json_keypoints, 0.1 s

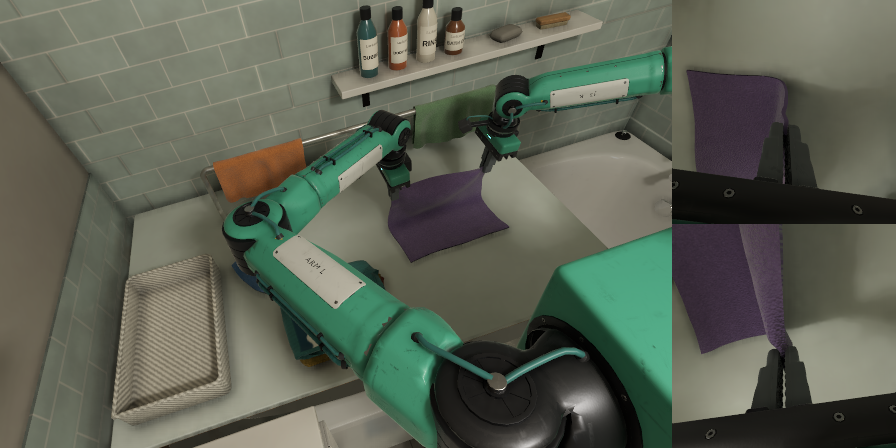R 662 -148 127, 10 7 -99, 99 -1 10, 4. L 663 109 129, 8 -7 -99, 100 1 8, 4. Base. Camera 4 368 820, 66 -10 -74, -29 -95 -13
{"right": {"points": [649.1, -155.9, 245.8, 649.6, -147.7, 125.5, 673.5, -148.0, 128.0]}, "left": {"points": [652.9, 117.5, 248.4, 674.9, 108.8, 130.1, 651.4, 108.7, 128.2]}, "base": [0.0, 0.0, 0.000]}

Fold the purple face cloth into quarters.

{"right": {"points": [613.2, -159.4, 240.4, 626.0, -150.6, 120.8, 648.2, -151.1, 125.3]}, "left": {"points": [617.0, 116.6, 242.3, 648.5, 108.7, 126.3, 628.8, 108.4, 122.7]}, "base": [0.1, -0.1, 0.000]}
